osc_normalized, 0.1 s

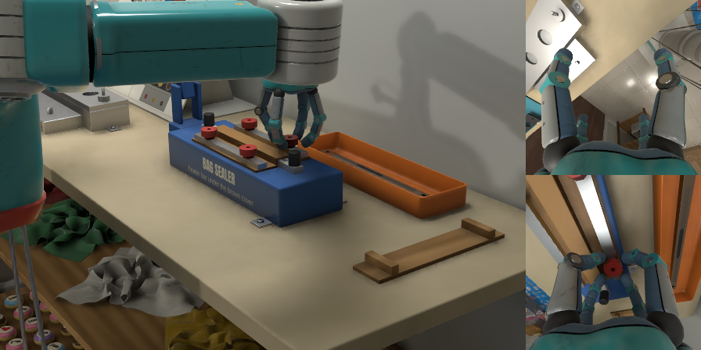R 528 -152 88, 0 1 -100, 39 -92 -1, 36, tips 0 -24 124, 24 0 123, 0 25 123, -24 0 123. L 339 336 190, 0 0 -100, 0 -100 0, 126, tips 0 73 123, 73 0 123, 0 -73 123, -73 0 123. Camera -275 -1090 495, 58 73 -35, 78 -63 -2

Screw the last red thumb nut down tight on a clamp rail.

[-0.001, 0.000, 0.003, -0.002, -0.008, 0.347, 0.46, 0.000, 0.019, 0.000, -0.016, 0.000, 0.000, 0.000, -0.020, 0.005, 0.014, 0.000, 0.000, 0.000, 0.000, 0.000, 0.000, 0.000, 0.000, -1.00, 0.000, 0.000, 0.000, 0.000, 0.000, 0.000, 0.000, 0.000, 0.000, 0.000, 0.000, 0.000]
